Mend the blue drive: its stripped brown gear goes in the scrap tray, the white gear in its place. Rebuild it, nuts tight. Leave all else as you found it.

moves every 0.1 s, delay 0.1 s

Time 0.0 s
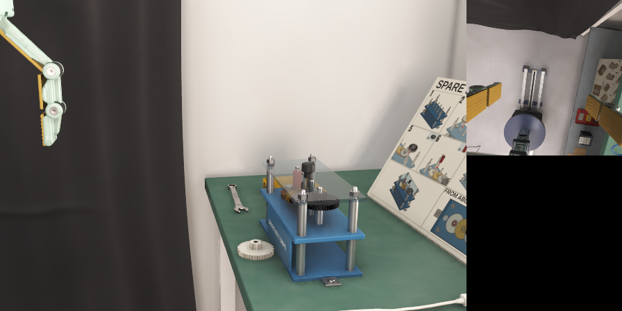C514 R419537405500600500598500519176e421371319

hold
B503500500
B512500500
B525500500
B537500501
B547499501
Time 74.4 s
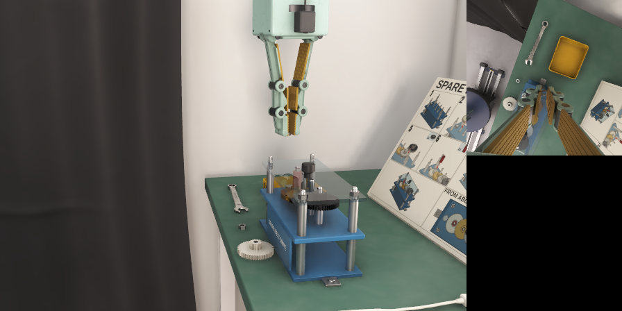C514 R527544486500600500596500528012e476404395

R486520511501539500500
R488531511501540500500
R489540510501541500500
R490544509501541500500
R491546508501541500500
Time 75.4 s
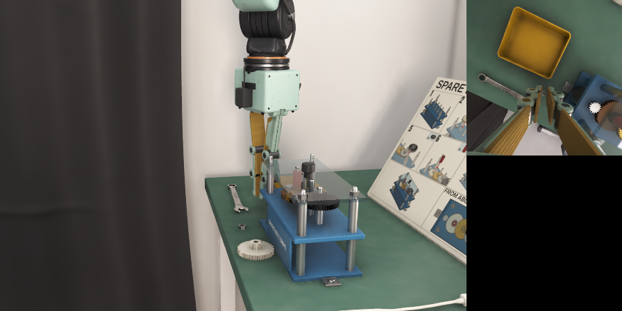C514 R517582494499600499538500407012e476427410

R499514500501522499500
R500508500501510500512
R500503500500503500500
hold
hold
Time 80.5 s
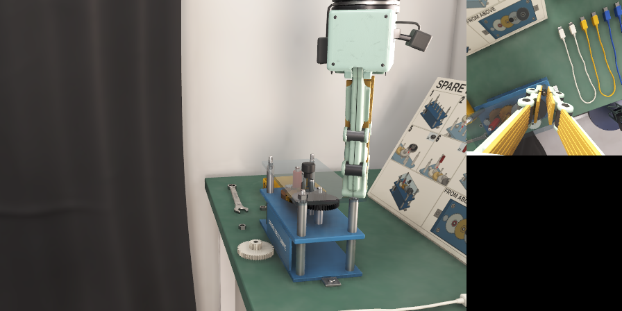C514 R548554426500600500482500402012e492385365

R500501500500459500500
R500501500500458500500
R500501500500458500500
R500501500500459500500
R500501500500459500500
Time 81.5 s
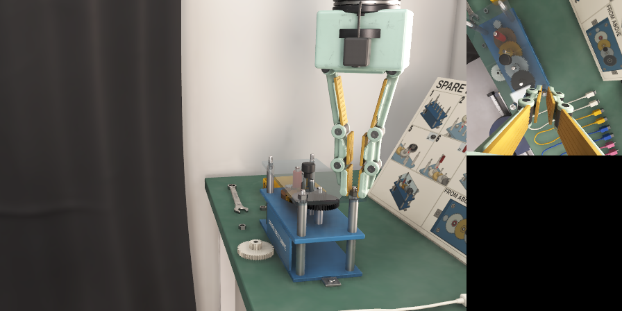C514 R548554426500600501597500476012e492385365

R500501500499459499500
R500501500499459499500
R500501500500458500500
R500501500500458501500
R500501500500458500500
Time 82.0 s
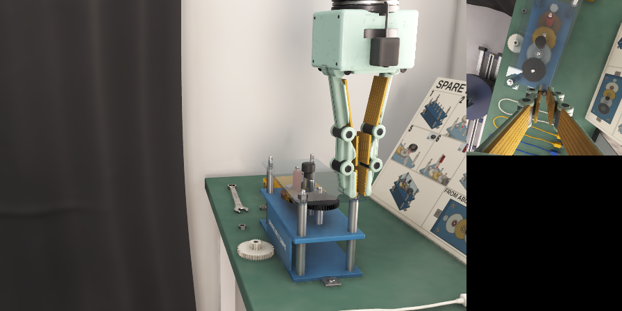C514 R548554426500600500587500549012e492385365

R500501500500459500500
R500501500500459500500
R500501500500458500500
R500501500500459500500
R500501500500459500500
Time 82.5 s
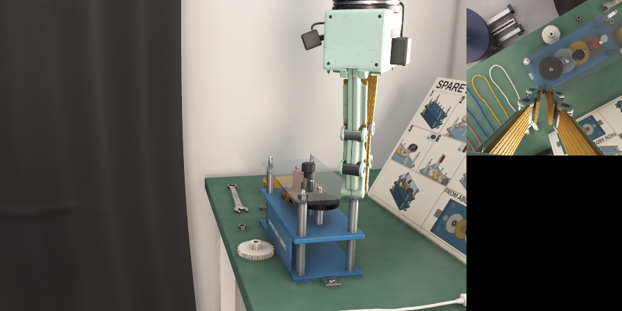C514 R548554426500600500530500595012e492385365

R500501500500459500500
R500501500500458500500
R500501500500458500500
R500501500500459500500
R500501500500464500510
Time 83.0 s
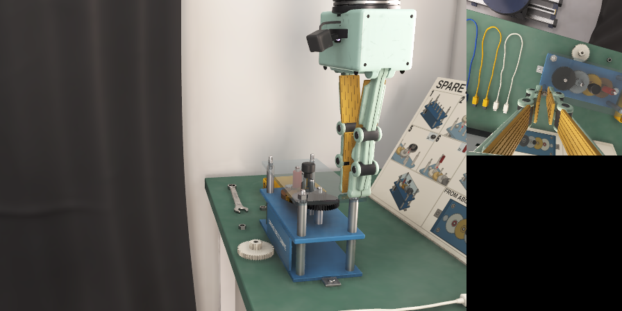C514 R548554426500600500457500590012e492385365

R500501500500479500508
R500501500500493500500
hold
R500499500500505500500
R500499500500521500500
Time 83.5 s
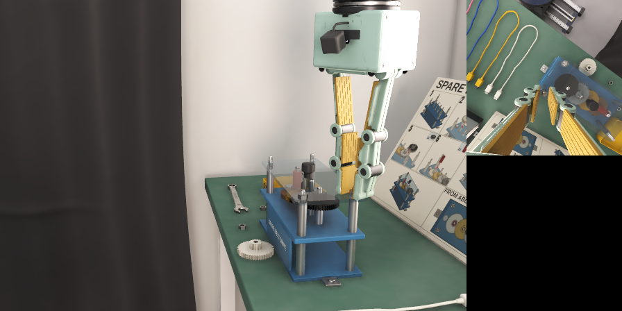C514 R548554426500600500442500582020e492385365

R500500500500536500500
R500500500500543500500
R500500500500543500500
R500500500500543500500
R500500500500543500500
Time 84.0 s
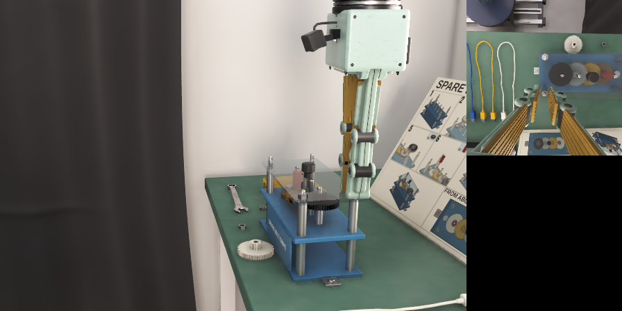C514 R548554426500600500510500599020e492385365

R500500500500543500500
R500500500500543500500
R500500500500543500500
R500501500500543500500
R500500500500543500500
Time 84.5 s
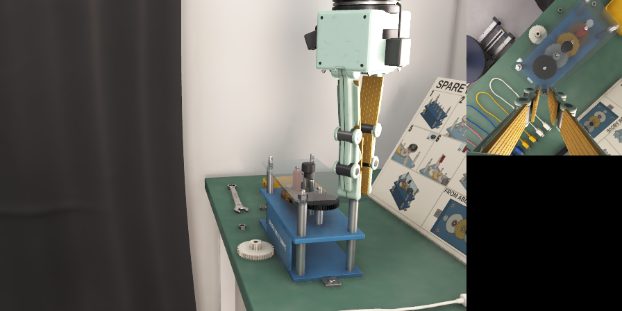C514 R548554426500600500577500564020e492385365

R500500500500543500500
R500500500500543500500
R500500500500542500500
R500500500500542500500
R500500500500543500500
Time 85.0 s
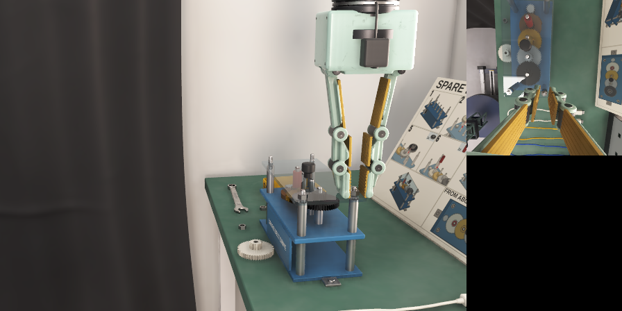C514 R548554426500600500600500491020e492385365

R500500500500543500500
R500500500500543501500
R500500500500543501500
R500500500500543500500
R500500500500542500500
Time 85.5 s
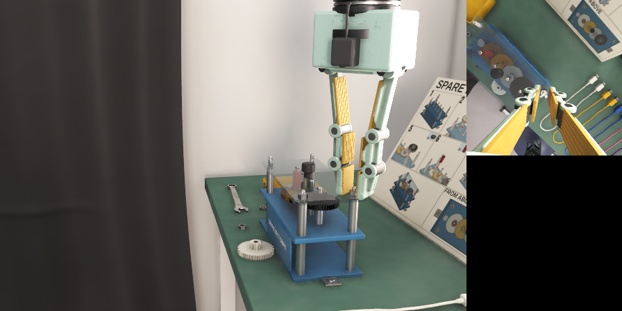C514 R548554426500600500564500424020e492385365

R500500500500542500500
R500500500500543500500
R499500500500543500500
R500500500500543500500
R501500500500543500500
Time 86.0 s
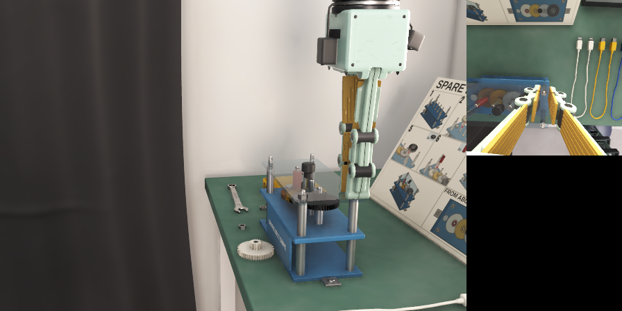C514 R548554426500600500493500400020e492385365

R500500500500543500500
R500500500500543500500
R500500500500543500500
R500500500500543500500
R500500500500543500500
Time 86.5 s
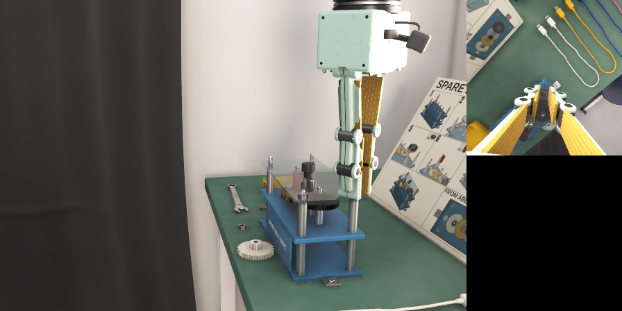C514 R548554426500600500425500434020e492385365

R500500500500543500500
R500500500500543500480
R500500500500532500500
R500500500500515500500
hold
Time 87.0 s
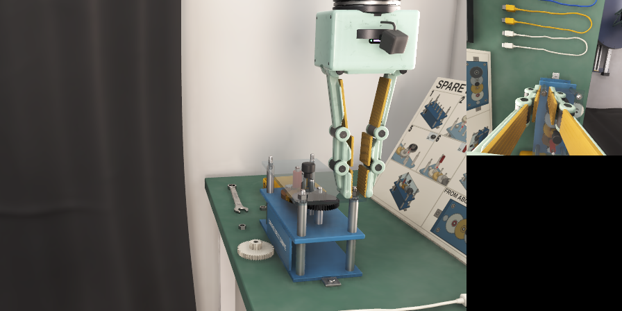C514 R548554426500600500401500489013e492385365

hold
hold
R500500500500483500500
R500500500500465500500
R500500500500457500500
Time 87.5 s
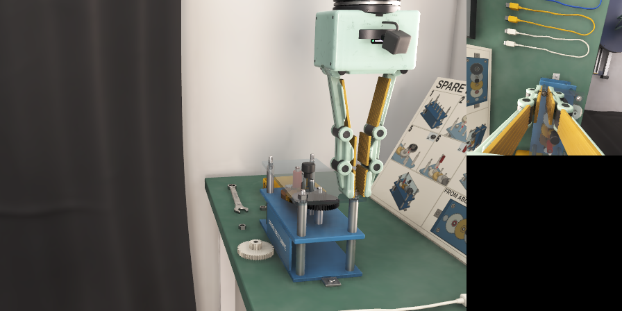C514 R548554426500600500406500465012e492385365

R500500500500457500500
R500500500500457500500
R499500500500457500500
R499500500500457500500
R499500500500457500500
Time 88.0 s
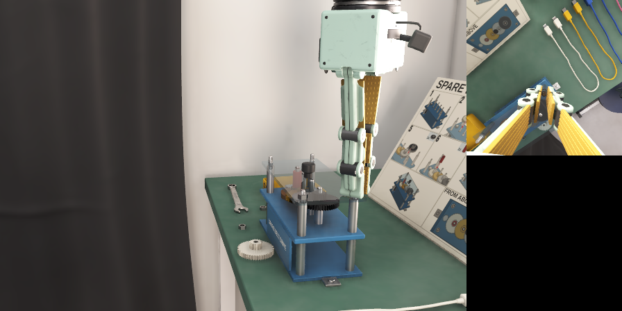C514 R548554426500600500458500409012e492385365

R499500500500458500500
R499500500500457500500
R499500500500457500500
R499500500500457500500
R499500500500457500500
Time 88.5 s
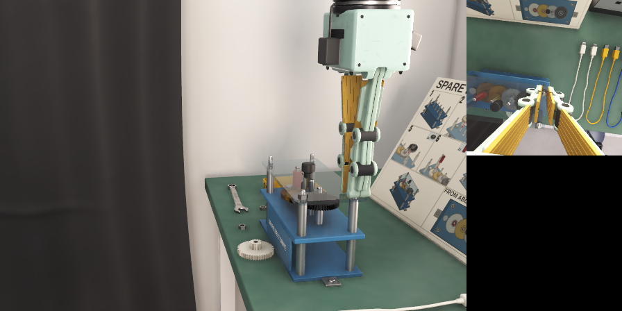C514 R548554426500600500533500406012e492385365

R499500500500457500500
R499500500500457500500
R499500500500457500500
R499500500500457500500
R500500499500458500500
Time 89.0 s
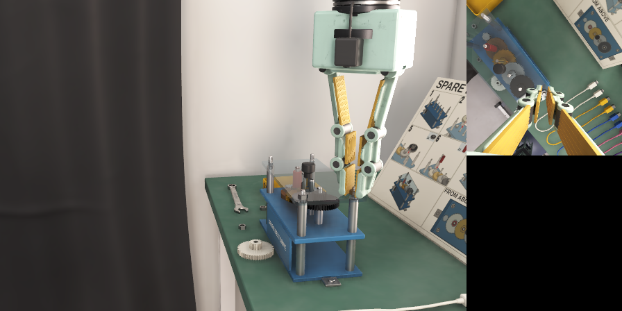C514 R548554426500600500590500457012e492385365

R500500499499457500500
R500500500499457500500
R499500500500457500500
R500500499500457500500
R500500499500457500500
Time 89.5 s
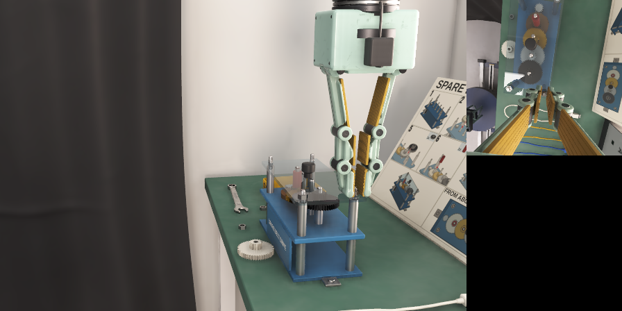C514 R548554426500600501595500533012e492385365

R500500499499458500500
R500500500500458500500
R500500500500457500500
R500500500500457500500
R500500500500457500500
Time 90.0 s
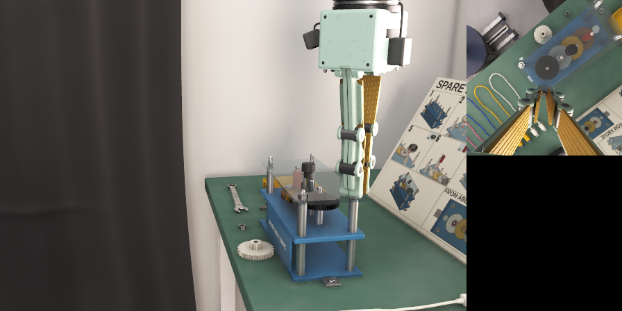C514 R548554426500600500545500589012e492385365

R500500500500457500500
R500500500500457500500
R500500500500457499500
R500500500500457499500
R500500500500457500500
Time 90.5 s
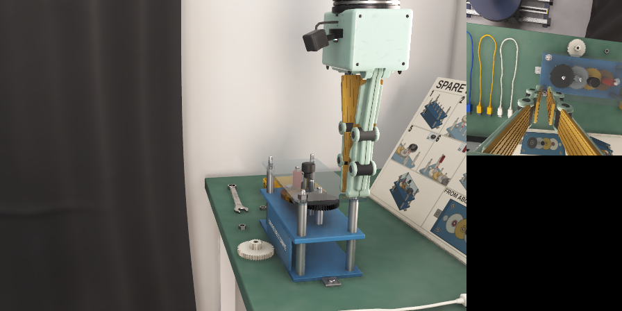C514 R548554426501600500469500595012e491385365

R500500500500465501510
R500500500500482500508
R500500500500495500500
hold
R501500500500508500500
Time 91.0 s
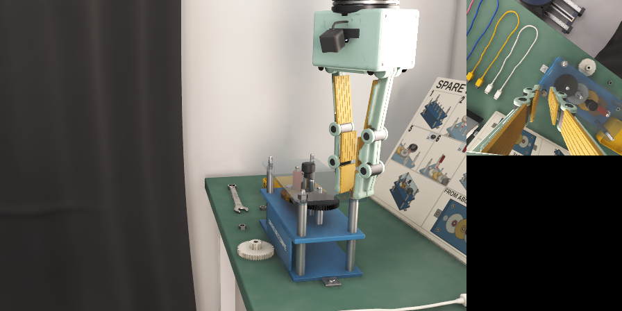C514 R548554426500600500440500580020e492385365

R500500500500525500500
R500500500500538500500
R500500500500543500500
R500500500500543500500
R500500500500543500500
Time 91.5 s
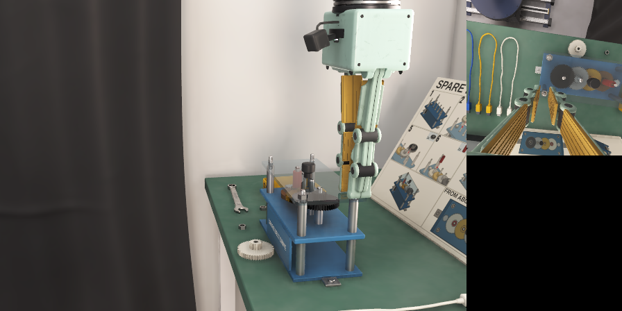C514 R548554426500600500497500600020e492385365

R500500500500543500500
R500500500500543500500
R500500500500543500500
R500500500500543500500
R500500500500543500500
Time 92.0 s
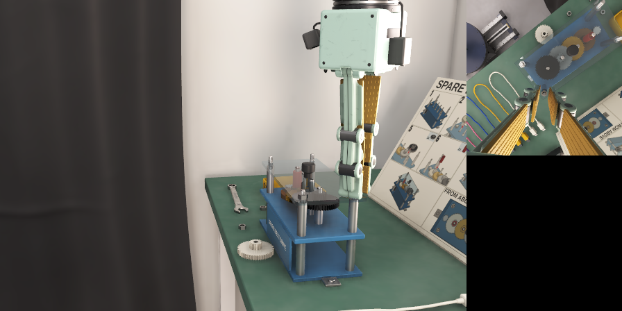C514 R548554426500600500568500573020e492385365

R500500500500543500500
R500500500500543500500
R500500500500543500500
R500500500500543500500
R500500500500543500500
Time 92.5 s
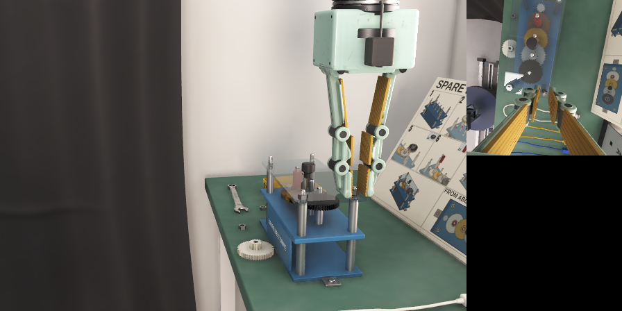C514 R548554426500600500600500504020e491385365

R500500500500543500500
R500500500500543500500
R500500500500543501500
R500500500500543501500
R500500500500543500500
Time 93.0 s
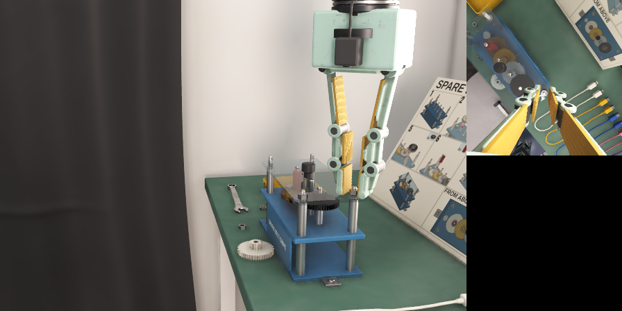C514 R548554426500600500573500432020e492385365

R500500500500542500500
R500500500500543500500
R500500500500543500500
R500500500500543500500
R500500500500543500500
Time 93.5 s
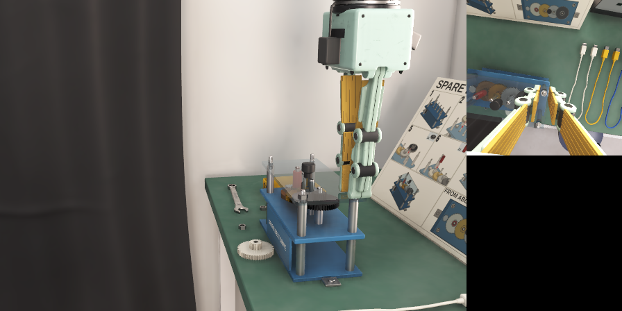C514 R548554426500600500505500400020e492385365

R500500500500543500500
R500500500500542500500
R500500500500543500500
R500500500500543500500
R500500500500543500500
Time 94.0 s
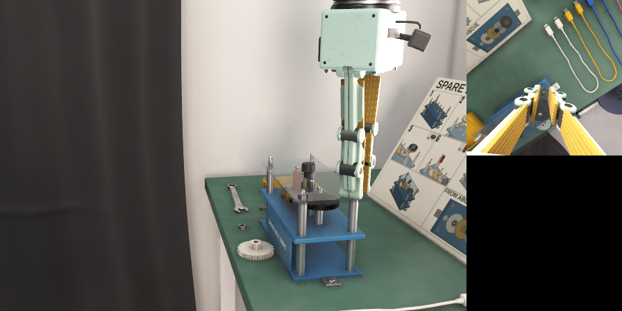C514 R548554426500600500433500426020e492385365

R500500500500543500500
R500500500500543500500
R500500500500542500480
R500500500500529500500
hold
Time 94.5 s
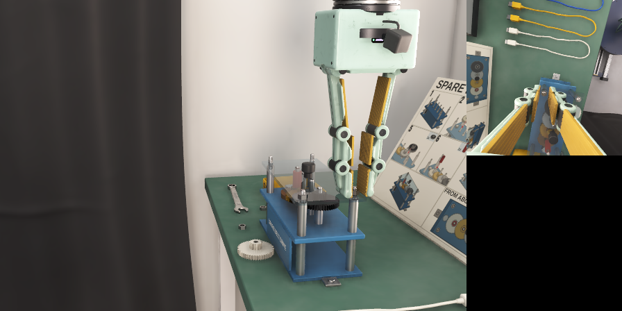C514 R548554426500600500401500487020e492385365

hold
R500500500500500500500
hold
hold
hold
R500500500500483500500
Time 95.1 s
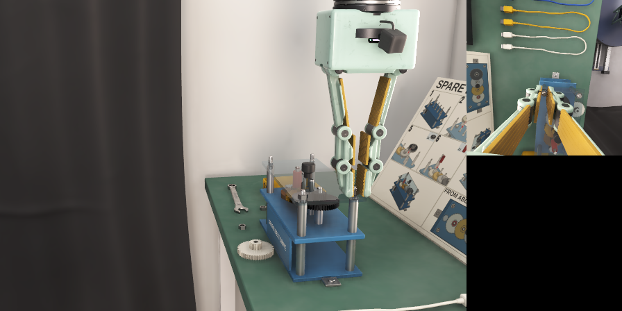C514 R548554426500600500401500489012e492385365

R500500500500465500500
R500500500500457500500
R500500500500457500500
R500500500500457500500
R500500500500457500500
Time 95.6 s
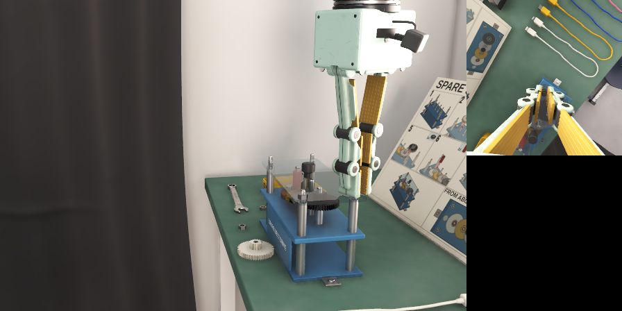C514 R548554426500600500432500427012e492385365

R500500500500457500500
R500500500500457500500
R499500500500457500500
R499500500500458500500
R499500500500457500500
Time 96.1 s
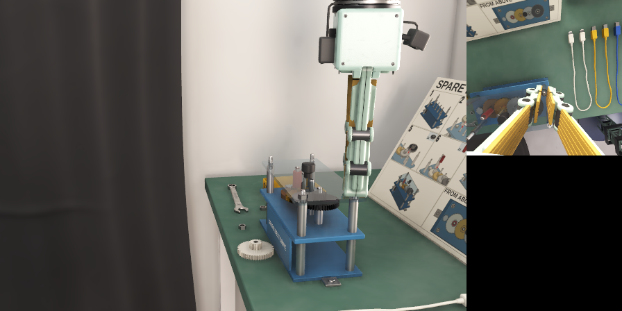C514 R548554426500600500503500400012e492385365

R500500500500457500500
R500500500500457500500
R500500500500457500500
R500500500500457500500
R500500500500457500500
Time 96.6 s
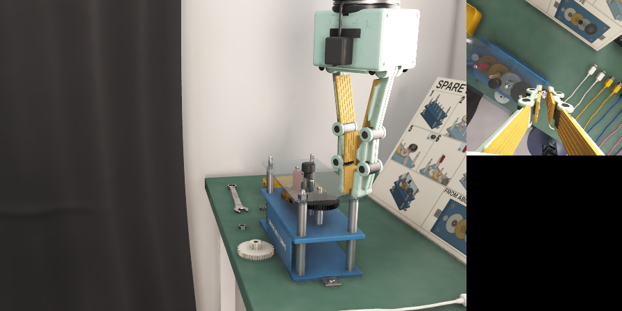C514 R548554426500600500572500431012e492385365

R500500500500457500500
R500500500500458500500
R500500500500457500500
R500500500500457500500
R500500500500457499500
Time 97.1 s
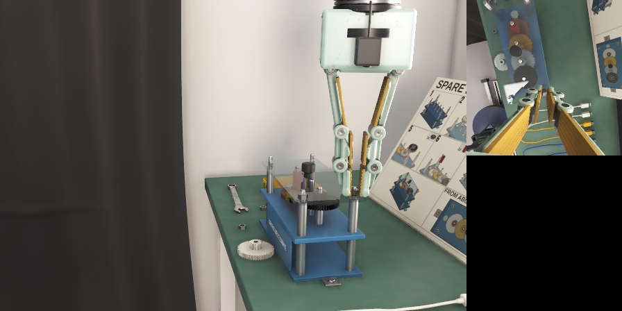C514 R548554426500600500600500501012e492385365

R500499500500457499500
R500499500500457500500
R500500500499457500500
R500500500500457500500
R500500500500457499500
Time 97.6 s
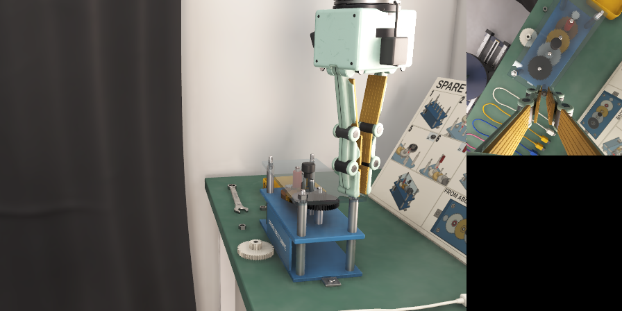C514 R548554426500600500570500571012e492385365

R500500499500457500500
R500500500500457500500
R500500500500457500500
R500500500500457500500
R500500500500457500500
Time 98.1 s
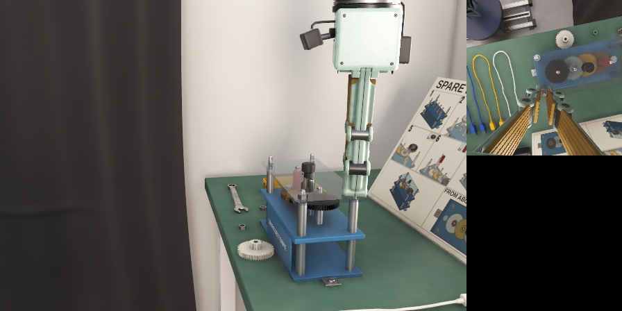C514 R548554426500600500499500600012e492385365

R500500500500458500500
R500500500500457500500
R500500500500465499510
R500500500500481500508
hold
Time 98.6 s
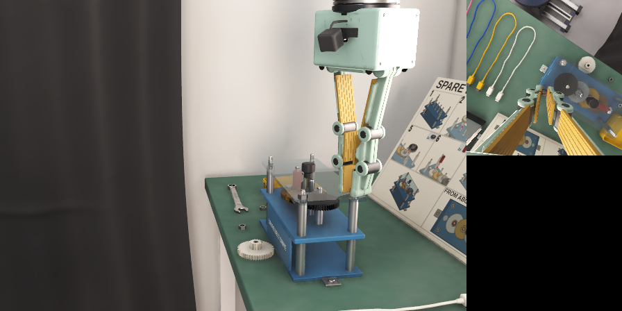C514 R548554426500600500440500580021e491385365

R501500500
R500500500500509500500
R500499500500524500500
R500500500500537500500
R500500500500542500500
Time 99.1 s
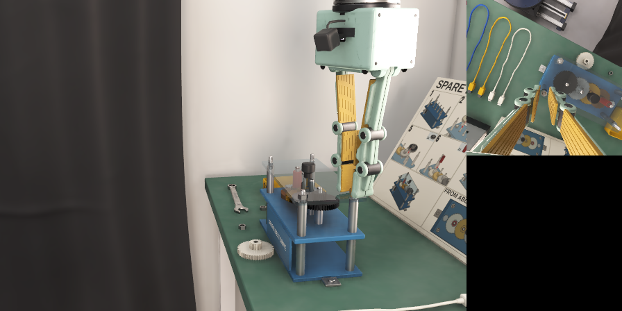C514 R548553426500600500466500594020e492385365

R500500500500543500500
R500500500500543500500
R500500500500543500500
R500500500500542500500
R500500500500542500500
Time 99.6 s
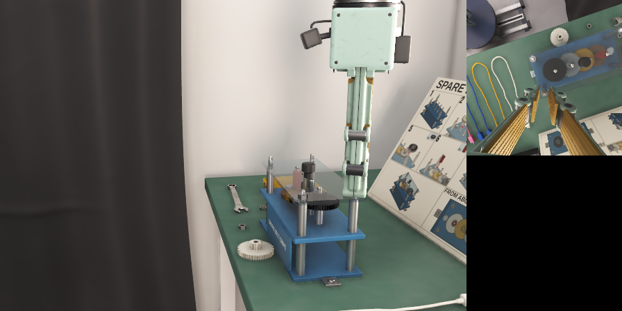C514 R548554426500600500541500591020e492385365

R500500500500542500500
R500500500500542500500
R500500500500542500500
R500500500500542500500
R500500500500543500500
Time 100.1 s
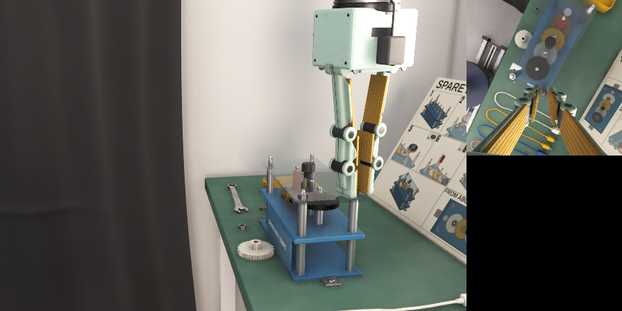C514 R548553426500600500593500537020e492385365

R500500500500543500500
R500500500500542500500
R500500500500542500500
R500500500500542500500
R500500500500542500500
